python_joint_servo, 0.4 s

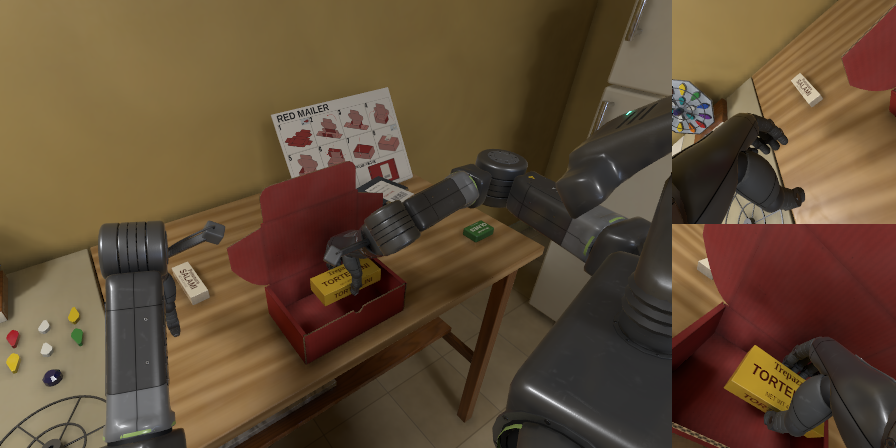R joints 97 21 -86 111 51 -99 95, 497 -23 931, 7 -1 -100, 98 -18 7, 52, tips 14 10 124, 20 77 126, 4 77 125, -13 77 122, -28 90 109. L joints 75 42 -36 89 56 -96 19, 589 294 992, -7 1 -100, -99 14 7, 61, tips 15 -9 125, 21 -84 125, 4 -85 125, -13 -86 121, -28 -88 109. Torso joints 220. Base. Camera 52 409 1496, 60 -56 -57, -69 -72 -2
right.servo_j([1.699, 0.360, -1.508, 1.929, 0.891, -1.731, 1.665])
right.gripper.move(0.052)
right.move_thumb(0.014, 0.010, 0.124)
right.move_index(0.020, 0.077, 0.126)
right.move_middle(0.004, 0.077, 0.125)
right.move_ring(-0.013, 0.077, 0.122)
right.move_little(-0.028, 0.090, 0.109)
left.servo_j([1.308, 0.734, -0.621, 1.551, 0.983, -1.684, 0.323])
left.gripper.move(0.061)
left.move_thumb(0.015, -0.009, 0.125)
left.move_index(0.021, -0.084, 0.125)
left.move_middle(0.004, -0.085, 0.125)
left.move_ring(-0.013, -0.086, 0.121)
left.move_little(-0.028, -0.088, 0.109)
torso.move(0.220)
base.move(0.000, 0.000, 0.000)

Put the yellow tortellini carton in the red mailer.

right.servo_j([1.622, 0.372, -1.585, 1.924, 0.793, -1.653, 1.697])
right.gripper.move(0.037)
right.move_thumb(0.014, 0.028, 0.123)
right.move_index(0.020, 0.067, 0.124)
right.move_middle(0.004, 0.071, 0.124)
right.move_ring(-0.012, 0.074, 0.121)
left.servo_j([1.306, 0.735, -0.621, 1.551, 0.984, -1.683, 0.323])
left.move_thumb(0.015, -0.009, 0.124)
left.move_index(0.021, -0.085, 0.125)
left.move_middle(0.004, -0.084, 0.125)
